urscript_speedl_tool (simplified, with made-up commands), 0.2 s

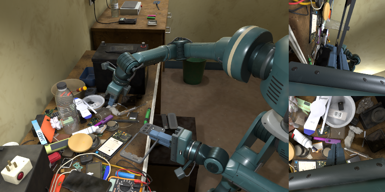R -145 615 850, -37 92 13, 37 2 93, 2. L 21 582 616, -85 0 52, 0 -100 -1, 4. Camera 704, -1 57 82, 100 2 0

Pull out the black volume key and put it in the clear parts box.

right: speedl(in_tool([0.033, 0.053, 0.062, -0.28, -0.08, 0.39]), a=5)
right: rq_move(255)
left: speedl(in_tool([0.000, 0.000, 0.000, 0.00, 0.00, 0.00]), a=5)
left: rq_move(254)
